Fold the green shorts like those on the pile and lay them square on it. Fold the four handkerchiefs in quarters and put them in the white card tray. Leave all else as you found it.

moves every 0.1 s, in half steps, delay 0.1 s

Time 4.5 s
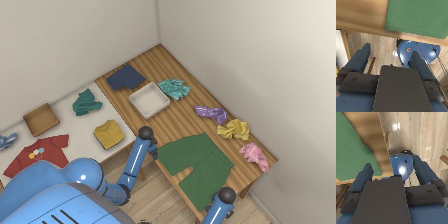C559 R552877331500600500557500418094e506829266 L459877409500600500557500418094e429837338

hold
R500498500 L500498500
Re501510502 Le502512503
Re502522503 Le502522506
Re502526503 Le502526506
Re502522503 Le502522506
R500500500 L500500500
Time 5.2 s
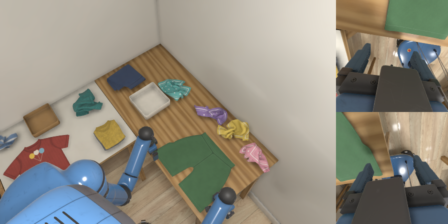C559 R552877331500600500557500418094e507833266 L459877409500600500557500418094e429841339

hold
hold
hold
hold
B500499503
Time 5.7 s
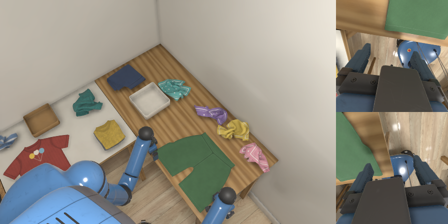C559 R552877331500600500557500418094e507834267 L459877409500600500557500418094e429842339

B500495510
B501491520
B501486530
B501481539
B502477547
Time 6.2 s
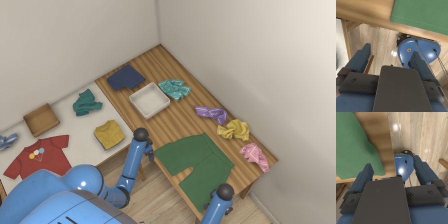C559 R549877336500600500563500422094e509835268 L451877407500600500563500422094e427842336

B503475554
B503472561
B503469567
B503467572
B504465575
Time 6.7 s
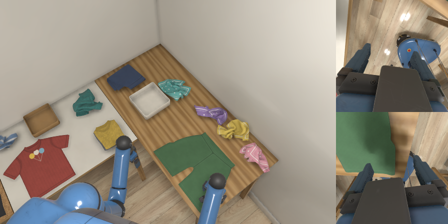C559 R541877349500600500579500439094e517835273 L429877396500600500579500439094e423842321

B504465576
B505464578
B504464577
B504465575
B504467572
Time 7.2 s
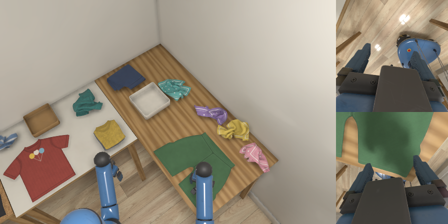C559 R526877362500600500594500465094e526834283 L406877373500600500594500465094e421842301

B504469568
B503471563
B502474556
B502478549
B502482541
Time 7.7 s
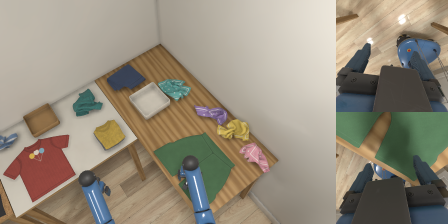C559 R512877369500600500599500489094e530834293 L392877351500600500599500489094e425842284

B501485532
B500489523
B500494513
hold
hold
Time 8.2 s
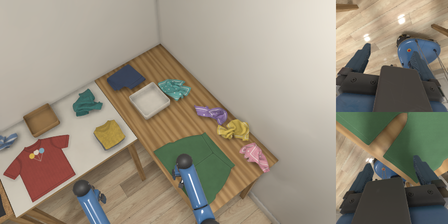C559 R506877371500600500600500499094e531834298 L388877342500600500600500498094e427842277

hold
hold
hold
hold
R514500503500504500466 L522500499500504500466
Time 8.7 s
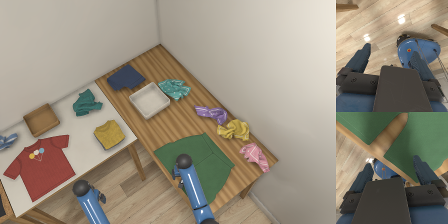C559 R505877371500600500600500498094e531835298 L388877342500600500600500498094e427842277

R527500508500510500500 L545500499500510500500
R540502513500514500500 L568500499500514500500
R551502517500518500500 L587502500500518500500
R557502519500520500500 L596502501500520500500
R559502519500520500500 L597502502500520500500
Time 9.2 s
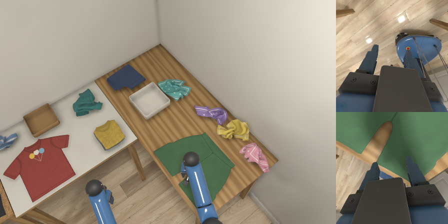C559 R516877375500600500599500486060e534834298 L405877342500600500599500486060e432844272

R557502519500520500500 L596502499501518498500
R555502518500520500500 L594502500501520498500
R557500519500520500500 L596504501500520500500
R556500521501520498500 L596504501500520500500
R556502521501518498500 L596502501501520498500
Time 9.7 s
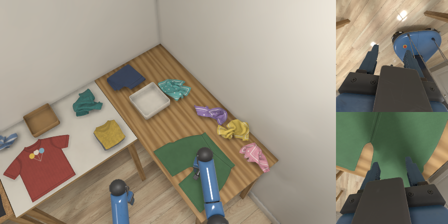C559 R532878380499600500594500467060e540833302 L432878342499600500595501467060e437844267

R557502519500518500500 L596502501501518498500
R557502519500520500500 L596502501499518497500
R553502517500520500500 L596502501499520497500
R548504513500518500500 L595506496501520498500
R540508513503518499500 L594508494500518500500
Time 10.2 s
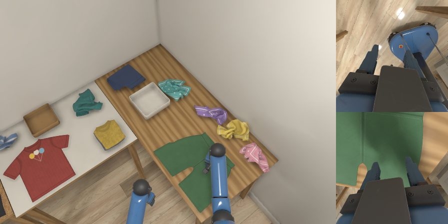C559 R547879385499600499587500450060e546831306 L458879342499600500587501450060e439844268

R535508510503518499500 L595508492500518500500
R535508509500518500500 L595510490501518498500
R535510510500518500500 L595510490501518498500
R533510510500518500500 L595510490499518497500
R533510510500518500500 L595510490499518497500
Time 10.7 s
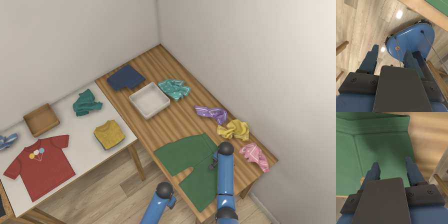C559 R557882388500600500576500436060e550829309 L485882339499600500577501436060e444843272

R535510510500516500500 L595510490500516500500
R533510508500516500500 L595510490500516500500
R533508508501518498500 L595510490501518498500
R535508510501518498500 L595508490501518498500
R533510510500516500500 L591508491499518497500
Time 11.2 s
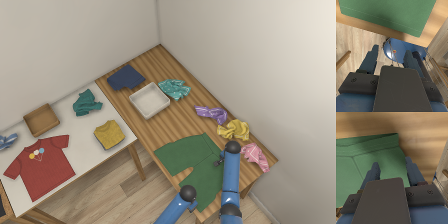C559 R567885391500600500565500424060e553827312 L511885336499600500565501424060e455841279

R528508506500514500500 L573508493499514497500
R518504504500510500500 L551504493501510498500
R508502503 L527500497
L507500498
hold
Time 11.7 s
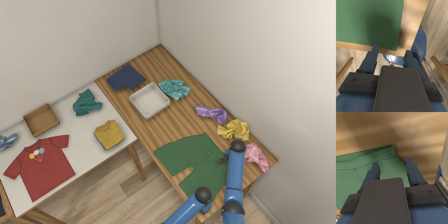C559 R572887392500600500557500418060e556825314 L526886335500600500557500418060e465837283

hold
hold
hold
R502506501500502500490 L500506500500500500490
R502512501 L502512501
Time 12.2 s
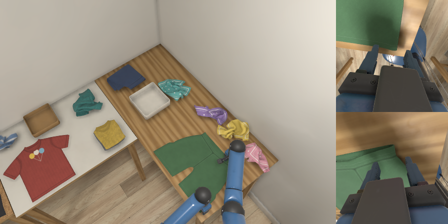C559 R572887393500600500557500418060e556825314 L526887334500600500557500418060e465837283

R503520503 L501520503500502500500
R503526503 L503526503
R503528503500502500500 L504528501
R503526503 L504526501500502500500
R503522503 L502522501
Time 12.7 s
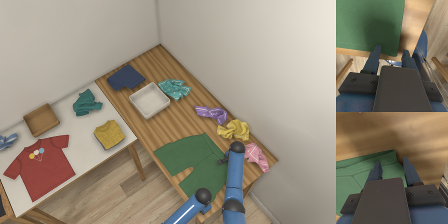C559 R573894393500600499556500417050e557823316 L527894335500600500556500417050e466837284

R501516503 L501516498
hold
L500502500
hold
hold
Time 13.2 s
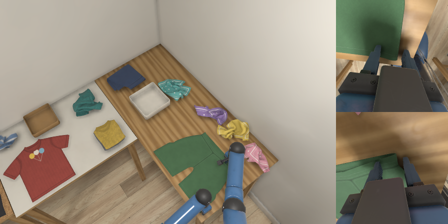C559 R573896394500600500556500417050e557822317 L527896335500600500556500417050e466837284

R500504500 L500502500
R500506500 L500504500
L500504500
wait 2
R500504500 L500504500
R500506500
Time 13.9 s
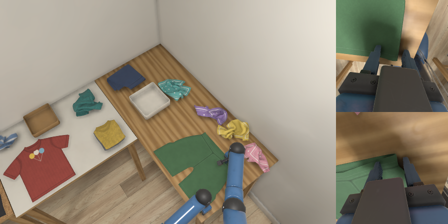C559 R573897394500600500556500417050e557822317 L527897335500600500556500417050e466837284

L500504500
hold
hold
R500504500500500500475 L500504500500500500475
R497504501 L497504501
R495504507 L496504505498500499500
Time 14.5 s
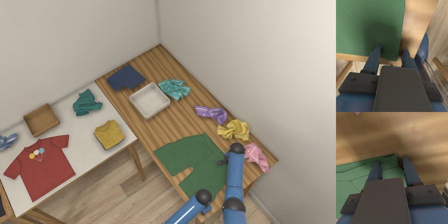C559 R573897394500600500556501417050e557822317 L527897335500600501556501417050e466837284

R494504511 L492504510
R493502508 L493502508
R496502505 L494502504498500499497
L497504503
hold
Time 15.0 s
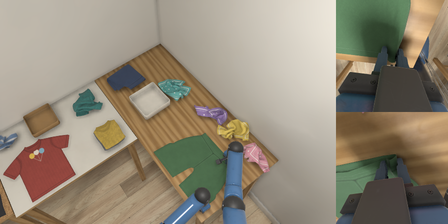C559 R572897396500600500556500417025e557820319 L526897337500600500556500417022e465837285

hold
R500502500500500500490 L500504500500500500490
R499502502500500500490 L497502501500500500490
R499502502498500499490 L498502499499500502493
R500502500498500499490 L500504500499500502493
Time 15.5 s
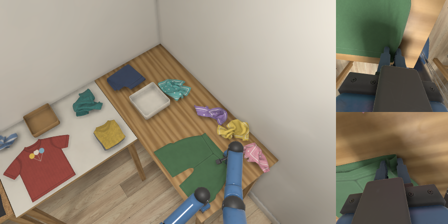C559 R571897396500600501556501417020e557820319 L526897337500600500556500417013e465837285

R500504500500500500492
R501504498500500500494
R503504499500500500495
hold
hold
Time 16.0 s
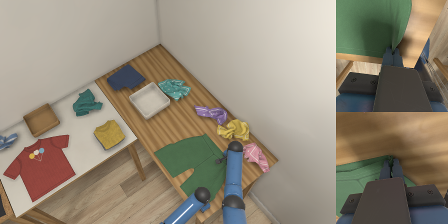C559 R571897396500600500556501417009e557820320 L526897338499600500556501417004e466836285

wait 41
R502504501 L498504499
R499504504 L497504503
R495504509 L493504508
R494504511 L493504508
R495504509 L494504506
L496504505
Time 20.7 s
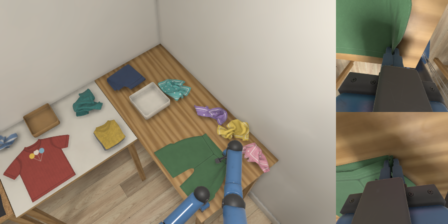C559 R571897397500600500556500417009e557818321 L525897338500600500556501417004e466836285

hold
hold
hold
R499496502 L497492501499500497500
R499488502 L497480503
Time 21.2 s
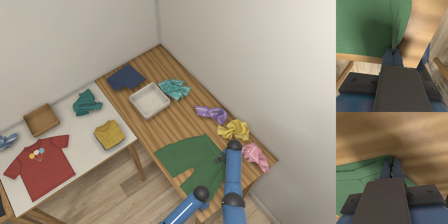C559 R570897398500600500556500417009e557818322 L524897339500600500556500417004e465836285

R499480504 L496464505498500495500
R496474505 L496452505496500492500
R496470505 L493450508495500492500
R495470507 L490450511493500489500
R495472509 L488452515493500489500
